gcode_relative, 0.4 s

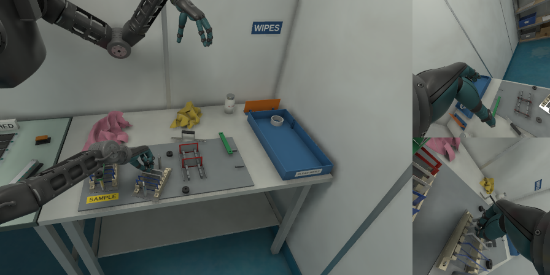R 363 -128 869, 43 -12 -89, 44 89 9, 0, tips 15 41 125, 24 52 125, 6 53 125, -10 42 58. L 567 96 1271, 1 -15 -99, -74 66 -10, 96, tips 15 12 123, 21 -106 124, 4 -106 125, -13 -107 122. Base. Camera 406 -808 1568, 20 75 -63, 98 -21 5

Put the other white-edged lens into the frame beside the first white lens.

T1 G91 G1 X0.1 Y0.0 Z-3.6
